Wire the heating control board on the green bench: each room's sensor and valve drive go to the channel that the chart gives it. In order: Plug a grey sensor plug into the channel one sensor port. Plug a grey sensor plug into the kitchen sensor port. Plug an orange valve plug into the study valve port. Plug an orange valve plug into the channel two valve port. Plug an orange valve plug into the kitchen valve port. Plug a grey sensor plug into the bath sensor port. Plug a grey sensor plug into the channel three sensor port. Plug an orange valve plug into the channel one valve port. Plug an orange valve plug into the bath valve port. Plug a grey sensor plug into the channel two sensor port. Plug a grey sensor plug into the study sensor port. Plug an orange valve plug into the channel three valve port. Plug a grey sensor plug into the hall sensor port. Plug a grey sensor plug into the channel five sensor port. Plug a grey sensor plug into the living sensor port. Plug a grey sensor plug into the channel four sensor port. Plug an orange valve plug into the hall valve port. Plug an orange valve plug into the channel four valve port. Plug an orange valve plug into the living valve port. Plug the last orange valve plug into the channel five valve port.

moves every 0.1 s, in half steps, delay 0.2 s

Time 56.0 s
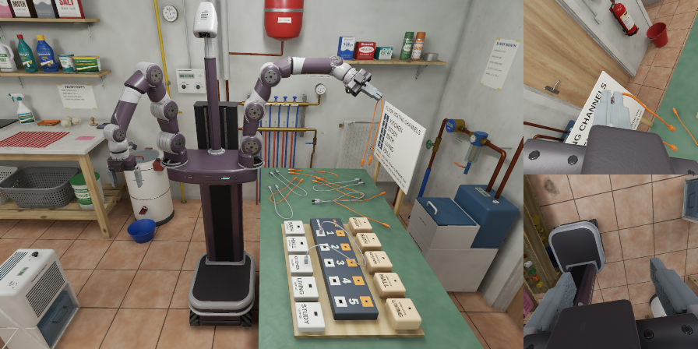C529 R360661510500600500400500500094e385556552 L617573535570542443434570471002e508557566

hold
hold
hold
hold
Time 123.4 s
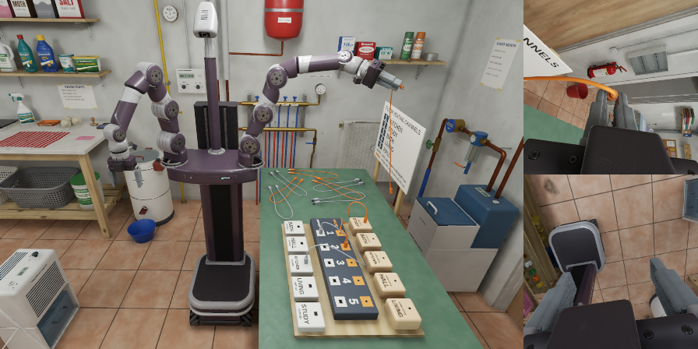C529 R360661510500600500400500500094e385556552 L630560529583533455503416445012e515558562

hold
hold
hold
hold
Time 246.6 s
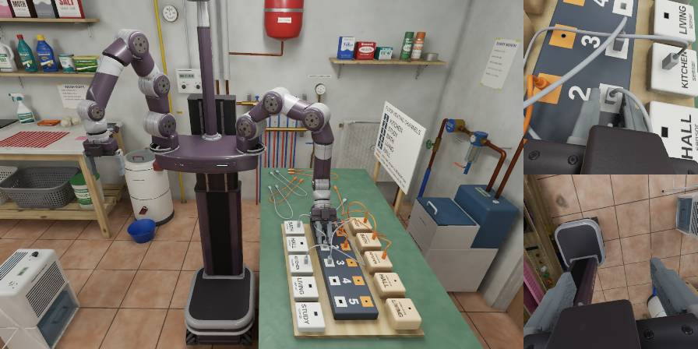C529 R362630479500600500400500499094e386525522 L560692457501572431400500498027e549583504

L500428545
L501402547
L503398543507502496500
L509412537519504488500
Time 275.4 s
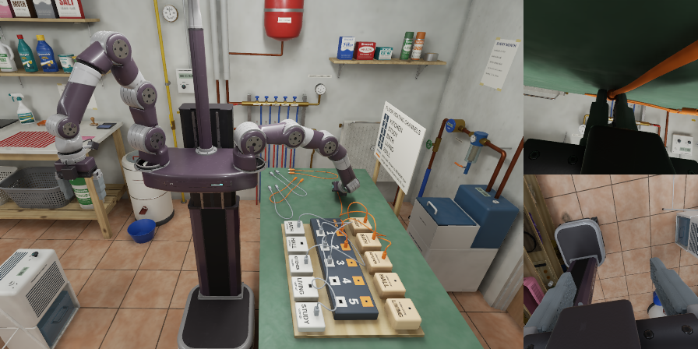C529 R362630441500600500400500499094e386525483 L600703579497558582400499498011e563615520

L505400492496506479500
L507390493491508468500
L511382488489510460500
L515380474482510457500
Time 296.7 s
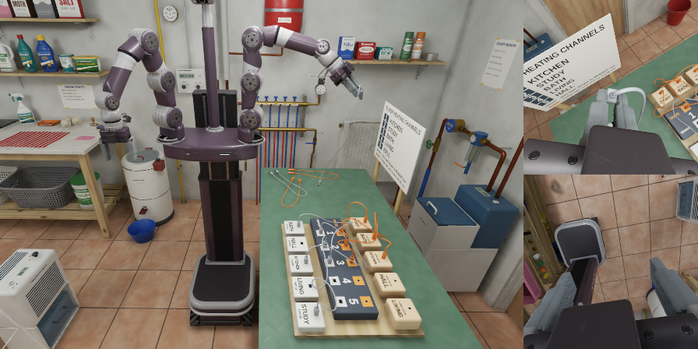C529 R361631509500600500400500499094e386526552 L598571543568568473441529425012e490523565

hold
hold
hold
hold
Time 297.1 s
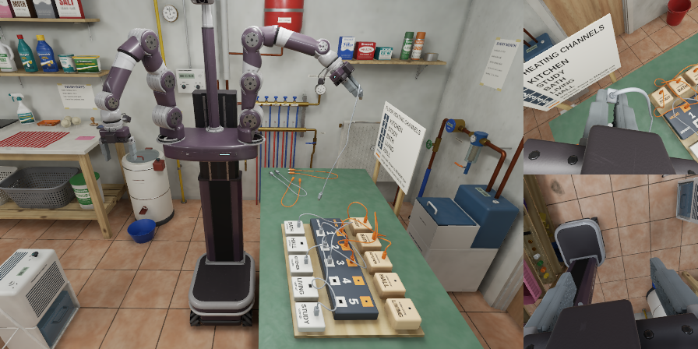C529 R361631509500600500400500499094e386526552 L598571543568568473441529425012e490523565

hold
hold
hold
hold
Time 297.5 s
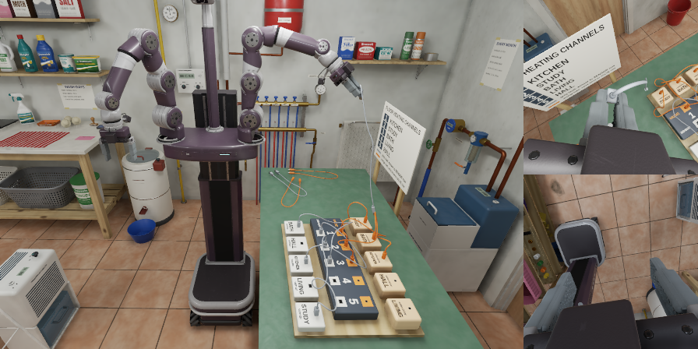C529 R361631509500600500400500499094e386526552 L598571543568568473441529425012e490523565

hold
hold
hold
hold
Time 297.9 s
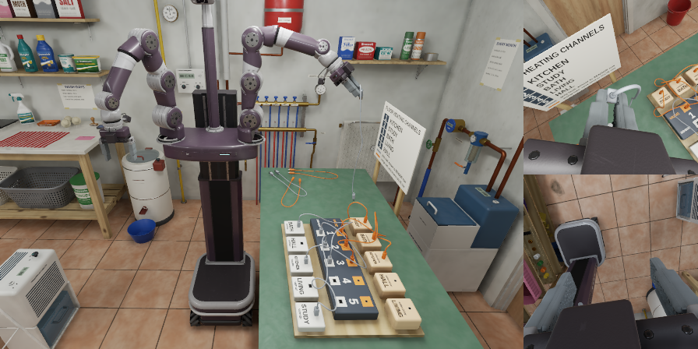C529 R361631509500600500400500499094e386526552 L598571543568568473441529425012e490523565

hold
hold
hold
hold
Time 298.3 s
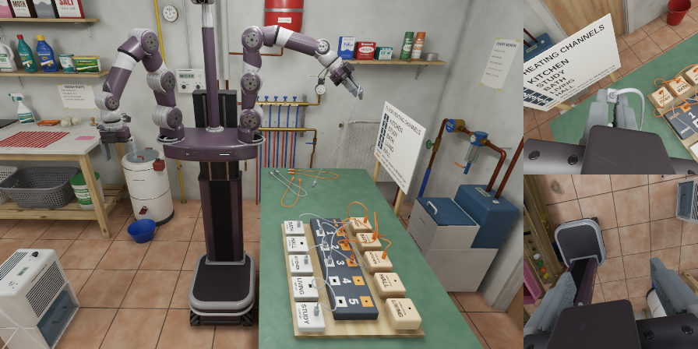C529 R361631509500600500400500499094e386526552 L598571543568568473441529425012e490523565

hold
hold
hold
hold
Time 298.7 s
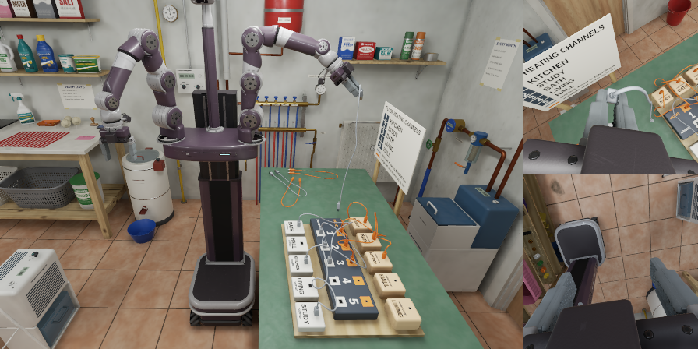C529 R361631509500600500400500499094e386526552 L598571543568568473441529425012e490523565

hold
hold
hold
hold
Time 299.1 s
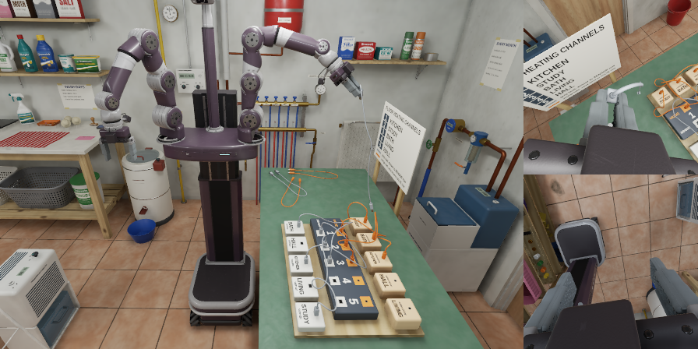C529 R361631509500600500400500499094e386526552 L598571543568568473441529425012e490523565

hold
hold
hold
hold
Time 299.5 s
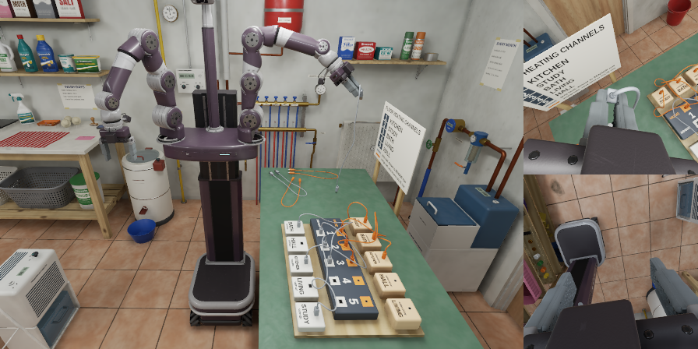C529 R361631509500600500400500499094e386526552 L598571543568568473441529425012e490523565

hold
hold
hold
hold
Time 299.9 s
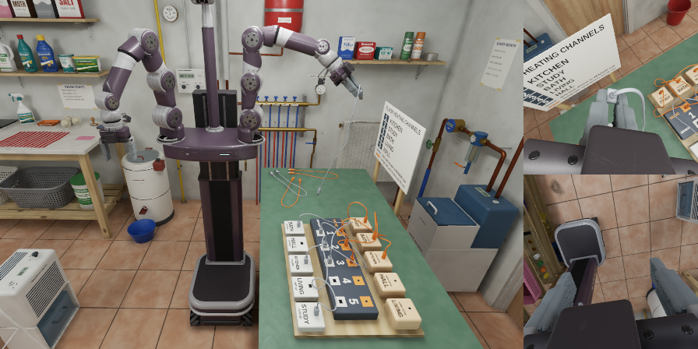C529 R361631509500600500400500499094e386526552 L598571543568568473441529425012e490523565

hold
hold
hold
hold
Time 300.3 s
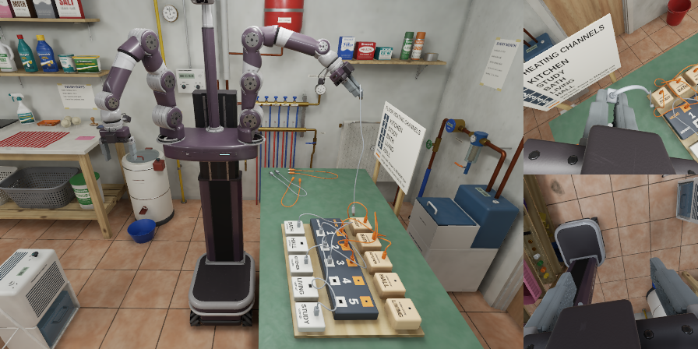C529 R361631509500600500400500499094e386526552 L598571543568568473441529425012e490523565

hold
hold
hold
hold
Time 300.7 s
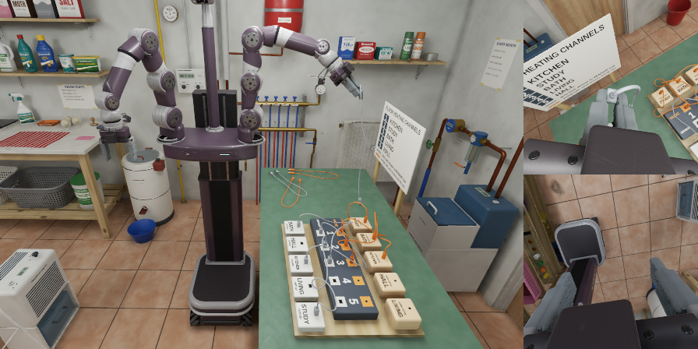C529 R361631509500600500400500499094e386526552 L598571543568568473441529425012e490523565

hold
hold
hold
hold
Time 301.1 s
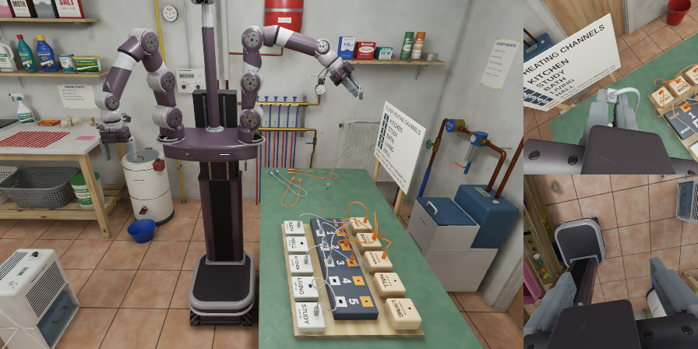C529 R361631509500600500400500499094e386526552 L598571543568568473441529425012e490523565

hold
hold
hold
hold
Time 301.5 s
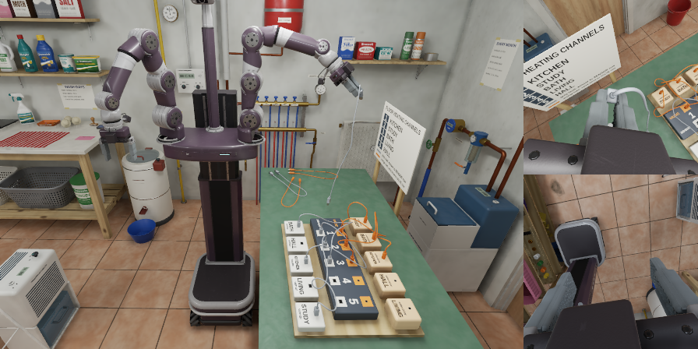C529 R361631509500600500400500499094e386526552 L598571543568568473441529425012e490523565

hold
hold
hold
hold
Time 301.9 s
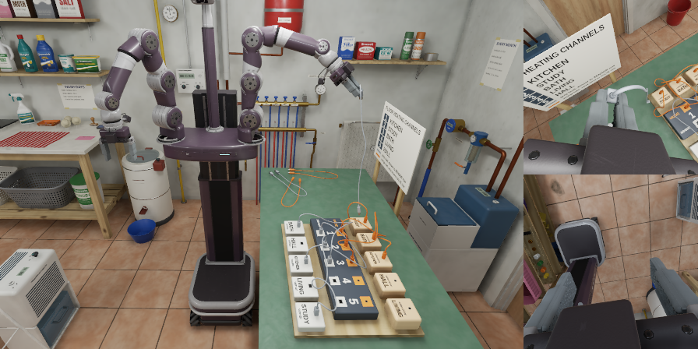C529 R361631509500600500400500499094e386526552 L598571543568568473441529425012e490523565

L503544517503496508500
L505592530505492518500
L503620527507490522500
L497626514509492522500
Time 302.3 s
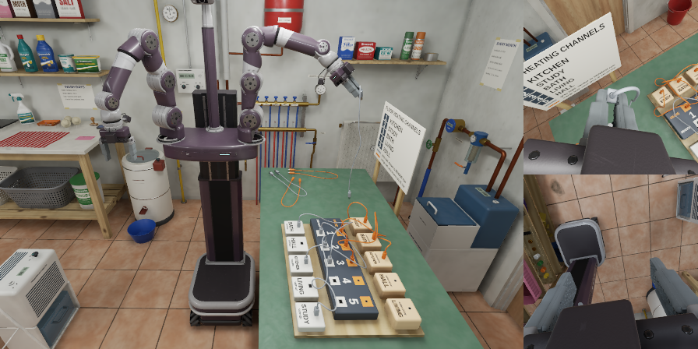C529 R361631509500600500400500499094e386526552 L598574544567570474441529424012e491523565

L485628495513498520500
L475622475515504516500
L466614457515510512500
L460608445514514508500
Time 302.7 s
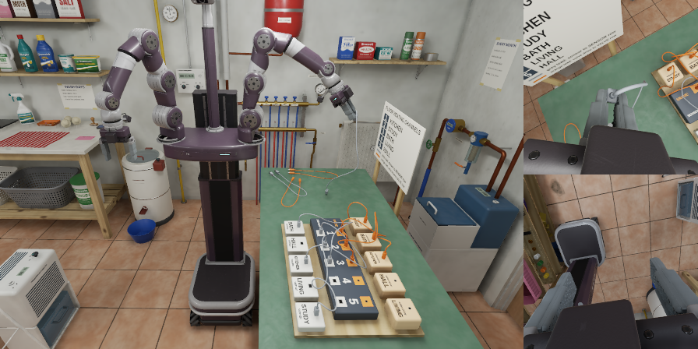C529 R361631509500600500400500499094e386526552 L598598548557580481441524423012e503525564

L454598434512520504500
L449588423506526501500
L440576412499530498500
L434564402496532498500
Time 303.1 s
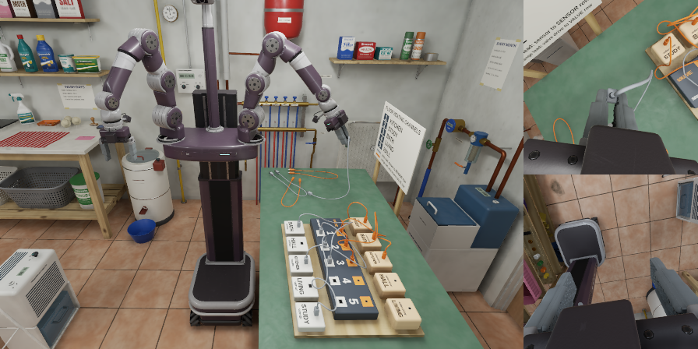C529 R361631509500600500400500499094e386526552 L591622539550586487434528431012e512528559

L428552394490534499500
L424546387484536501500
L419546386481536503500
L421546389478536507500
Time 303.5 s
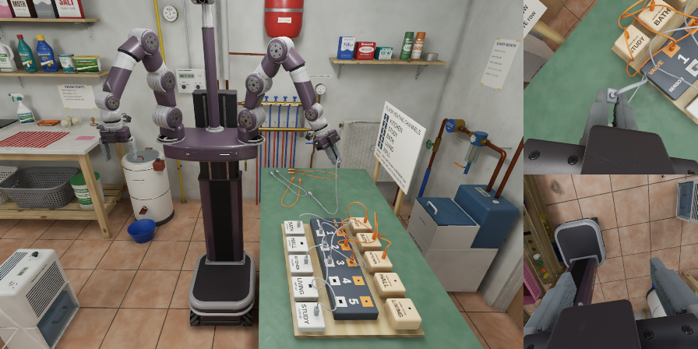C529 R361631509500600500400500499094e386526552 L577639519546585475419529449012e517532551

L423546393479536511500
L422546395480536513500
L424548399482534513500
L428554404485532514500
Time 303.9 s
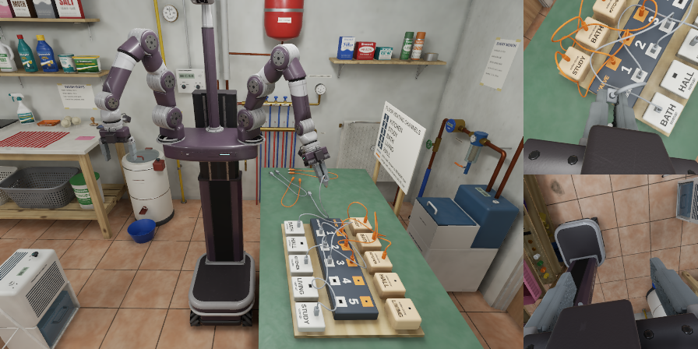C529 R361631509500600500400500499094e386526552 L561649495533582454407519467012e521538539

L436568413490528514500
L444584426496524512500
L460594445499518510500
L474596462503512508500
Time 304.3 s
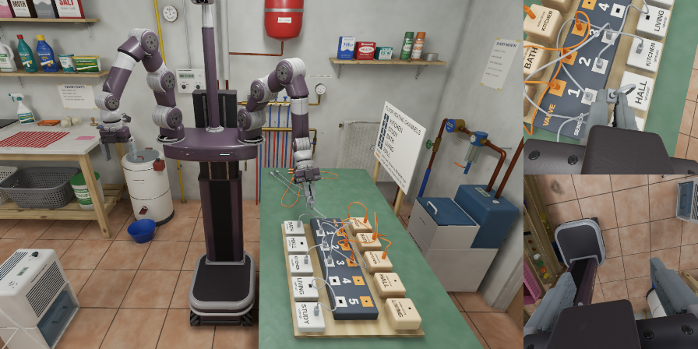C529 R361631509500600500400500499094e386526552 L546662475514580441401508487012e526549524

L486584478503506505500
L493566488504504502500
L500536496
L502510499500500500500
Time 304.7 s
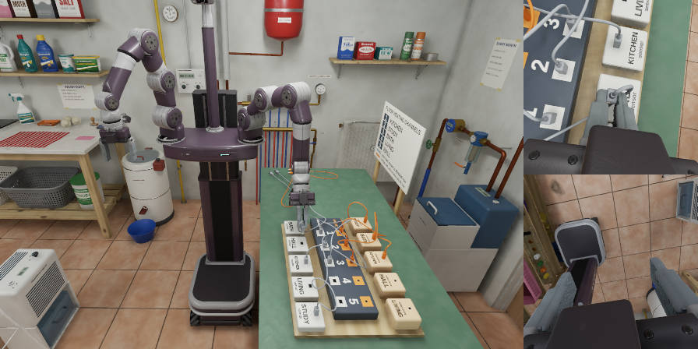C529 R361631509500600500400500499094e386526552 L539682466502581442400501497012e530567511

L501498502
hold
hold
hold
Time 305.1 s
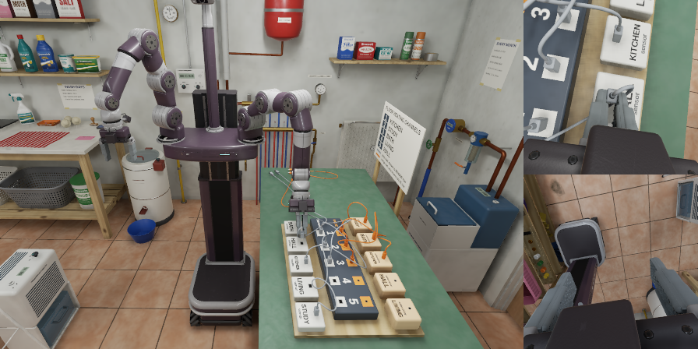C529 R361631509500600500400500499094e386526552 L539687465501582442400500498012e531571509

L501496502
hold
hold
hold
L473492503
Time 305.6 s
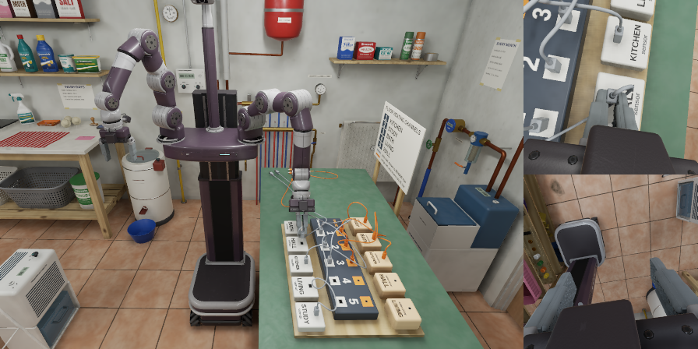C529 R361631509500600500400500499094e386526552 L539687465501582442400500498012e531571509

L446488504
L424486503
L413490505498502501500
L410502512
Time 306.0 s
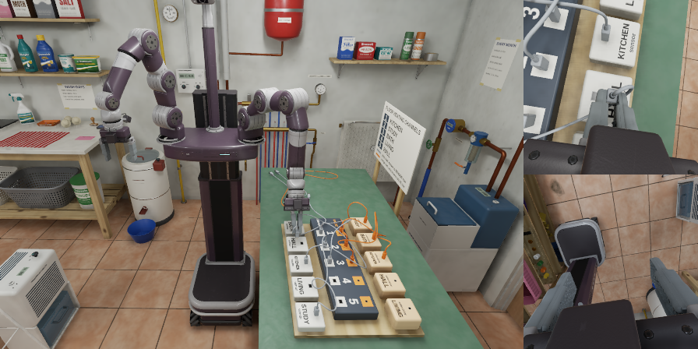C529 R361631509500600500400500499094e386526552 L534686465502582442400501498012e527570508

L425512516496500500500
L481518519
L541516517
L575510507498502501500
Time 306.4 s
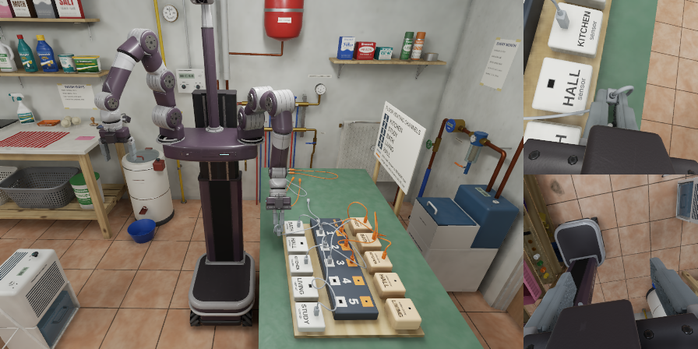C529 R361631509500600500400500499094e386526552 L516686468502581441400501498012e516570503

L582500496
L572494490
L557490490
L542490492
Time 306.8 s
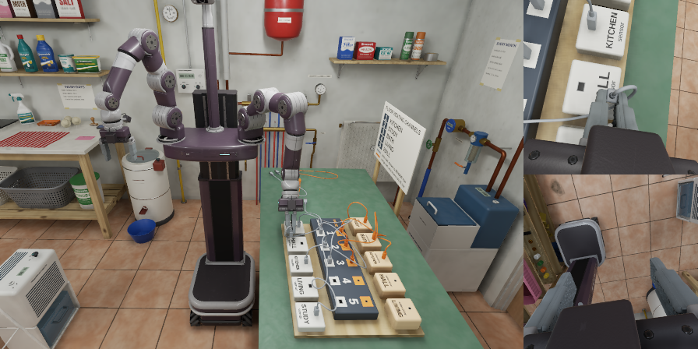C529 R361631509500600500400500499094e386526552 L531688468500580440400500499012e526573506

L532492494499500498500
L519494497
hold
hold
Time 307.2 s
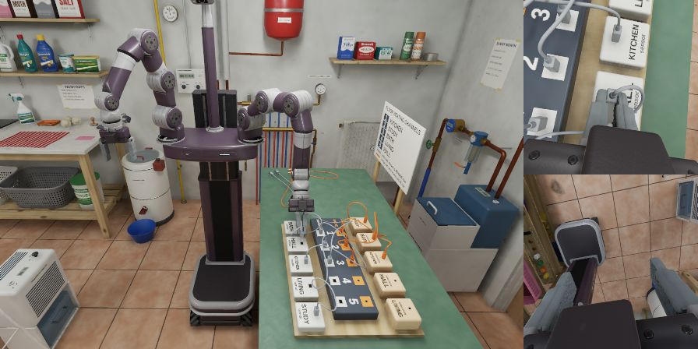C529 R361631509500600500400500499094e386526552 L539687466501580440400500499012e532572510

hold
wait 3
L497498502
hold
hold
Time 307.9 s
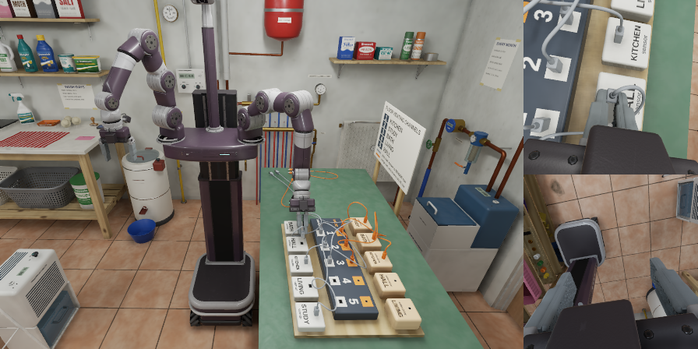C529 R361631509500600500400500499094e386526552 L540687466501580440400501499012e532572510

hold
L499500503
L499504503498500501500
L499508503
L499510503
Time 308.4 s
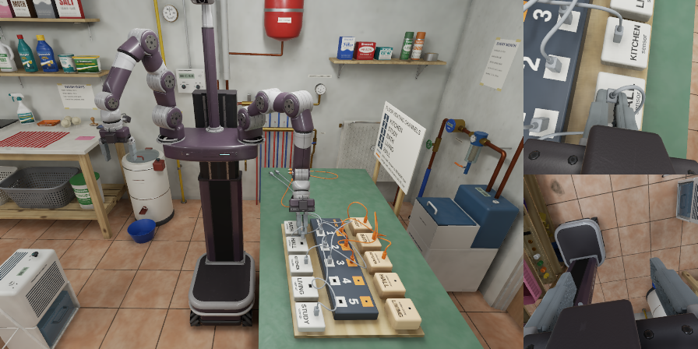C529 R361631509500600500400500499094e386526552 L539687466501580440400501499012e532572510

L501510502
L500510500
L498508501
L499506503
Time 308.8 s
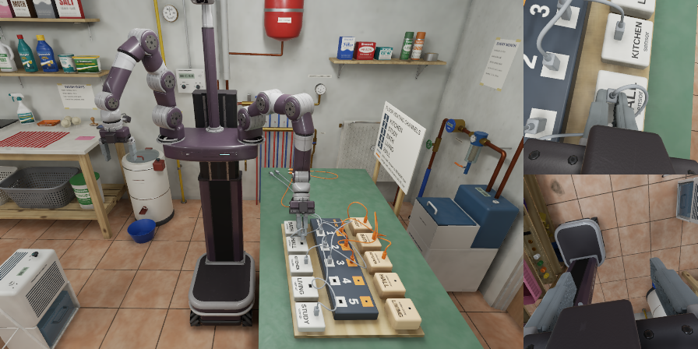C529 R361631509500600500400500499094e386526552 L539690466501580439400500499012e533575509

L499506503
L498508501
L498508501497500499500
L499510503
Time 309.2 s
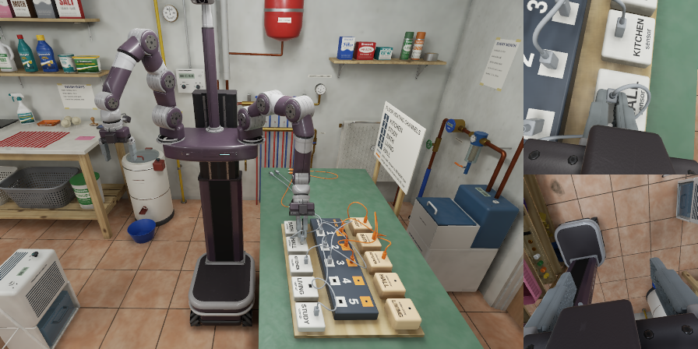C529 R361631509500600500400500499094e386526552 L539692466501580440400500499012e533577509

L499512503
L499514503
L499512503
L499514503
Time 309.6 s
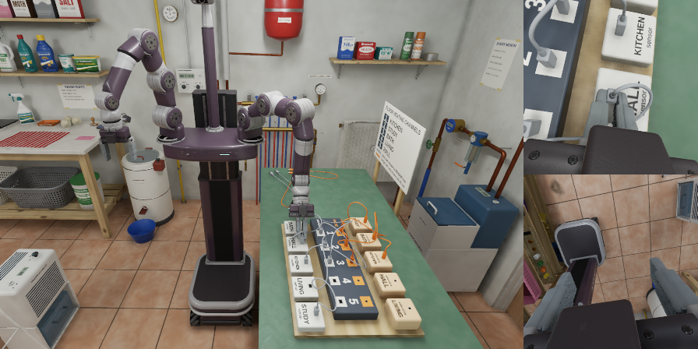C529 R361631509500600500400500499094e386526552 L539693465501578438400500499012e534579508

L499516503
L499518503
L498518504
hold
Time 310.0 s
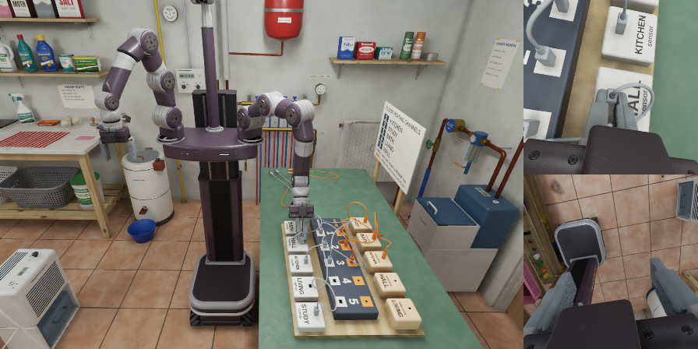C529 R361631509500600500400500499094e386526552 L539695465501578438400501499012e534581508

hold
L498516504506500501500
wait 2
L498512504
L500504504506500501515
L499502506
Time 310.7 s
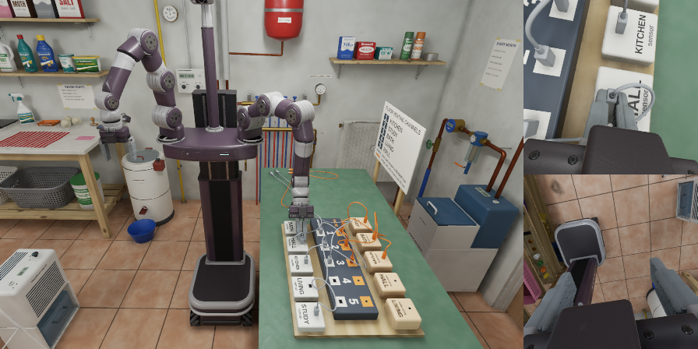C529 R361631509500600500400500499094e386526552 L539695466501578437400501499012e535581508

hold
L497482511
L498460527
L498428534
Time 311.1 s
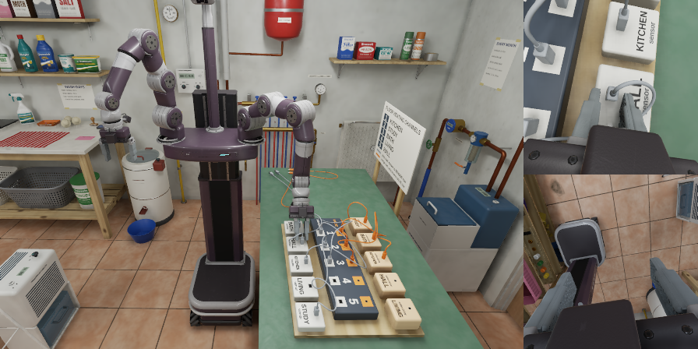C529 R361631509500600500400500499094e386526552 L539695466501579439400500499027e534581508

L497398533
L499380524
L500380514
L499394506
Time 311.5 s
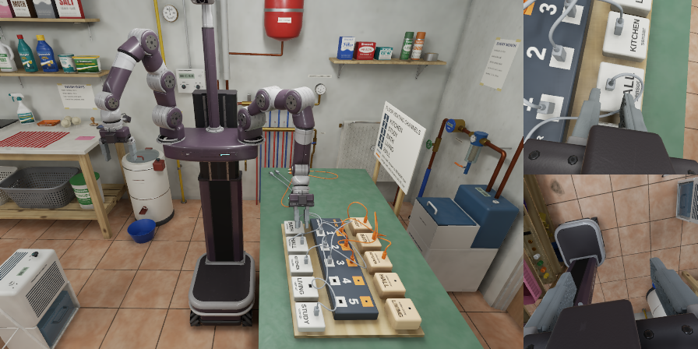C529 R361631509500600500400500499094e386526552 L539681472501579439400501499027e533567514

L498410501
L500440500
L500472500
hold
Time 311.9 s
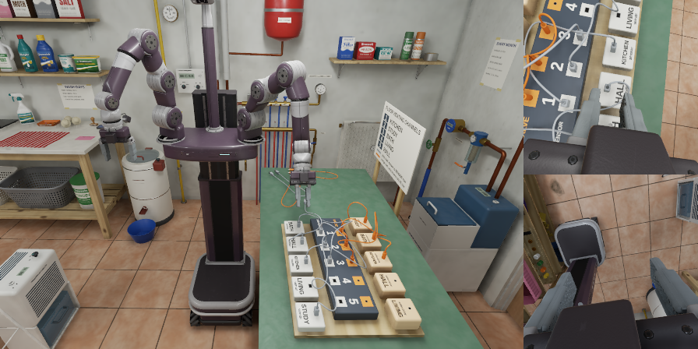C529 R361631509500600500400500499094e386526552 L539659474501579439400501499027e525547525

hold
hold
hold
B501500500
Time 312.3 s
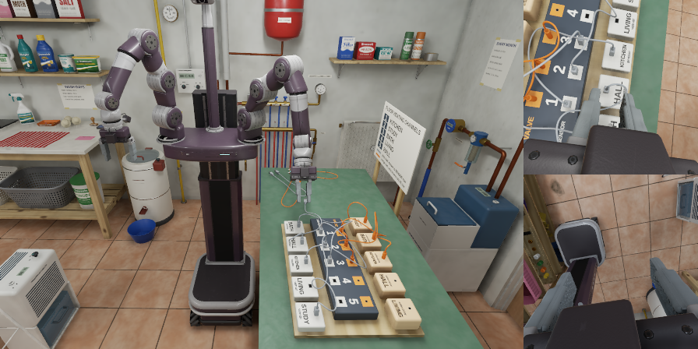C529 R361631509500600500400500499094e386526552 L539656473501579439400500499027e523545527

B508500500
B521500500
B534500500
B546500500
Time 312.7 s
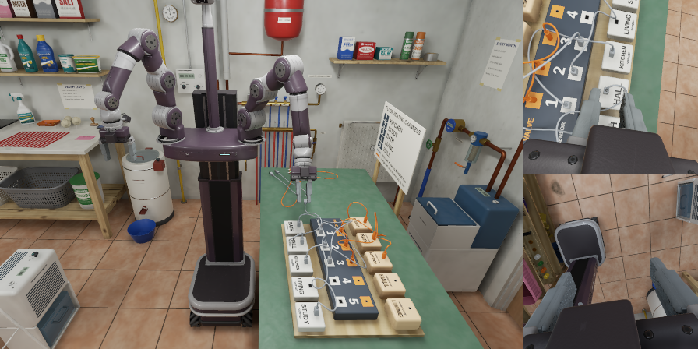C529 R361630508500600500400500499094e386526551 L539655472501579439400500499027e523545525

B554500499
L498502494 B558501499
B558501500
B556500500
